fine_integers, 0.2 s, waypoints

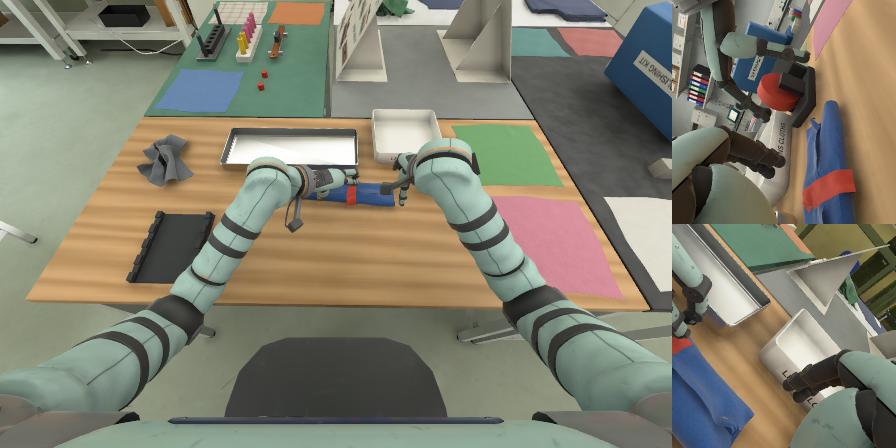R 509 -147 901, 9 0 -100, 100 0 9, 81, tips 13 -8 104, 18 88 105, 3 88 105. L 510 -4 879, 42 -16 -89, -31 90 -31, 81, tips 13 9 104, 18 -87 105, 4 -88 105. Base. Head 0 52. Camera 134 0 1349, 51 0 -86, 0 -100 0
50888,-14719,90127,21732,21824,954,8060,1284,-850,10386,1770,8774,10472,335,8778,10513,51026,-414,87881,-5250,26787,-3451,8060,1276,885,10375,1766,-8737,10484,354,-8778,10503,0,0,0,-5,9000

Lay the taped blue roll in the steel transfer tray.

50910,-14710,90122,21733,21824,955,8060,1315,-836,10390,1763,8789,10476,343,8764,10539,51290,593,88296,-7001,26844,-3381,8060,1320,932,10348,1762,-8766,10430,364,-8739,10485,-5,-8,0,-3,8993
